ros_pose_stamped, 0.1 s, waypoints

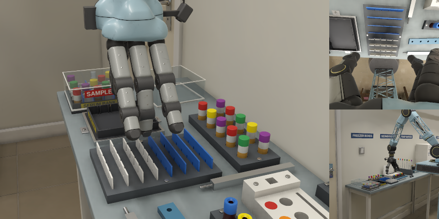R 609 -3 137, -1 0 -100, -4 -100 0, 136, tips 0 -80 176, 30 122 160, 0 79 178, -30 122 160. Camera 439 -536 370, 36 84 -41, 92 -39 1
pose: {position: {x: 0.6091, y: -0.0032, z: 0.1374}, orientation: {x: -1.000, y: 0.021, z: 0.004, w: 0.002}}
gripper: {position: 0.1357}
thumb: {thumb_x: 0.0000, thumb_y: -0.0805, thumb_z: 0.1760}
index: {index_x: 0.0303, index_y: 0.1216, index_z: 0.1598}
middle: {middle_x: 0.0000, middle_y: 0.0785, middle_z: 0.1785}
ring: {ring_x: -0.0303, ring_y: 0.1216, ring_z: 0.1598}

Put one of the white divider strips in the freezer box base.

pose: {position: {x: 0.6157, y: -0.0006, z: 0.1274}, orientation: {x: -1.000, y: 0.021, z: 0.004, w: 0.002}}
gripper: {position: 0.1360}
thumb: {thumb_x: 0.0000, thumb_y: -0.0809, thumb_z: 0.1762}
index: {index_x: 0.0303, index_y: 0.1251, index_z: 0.1563}
middle: {middle_x: 0.0000, middle_y: 0.0789, middle_z: 0.1784}
ring: {ring_x: -0.0303, ring_y: 0.1251, ring_z: 0.1563}
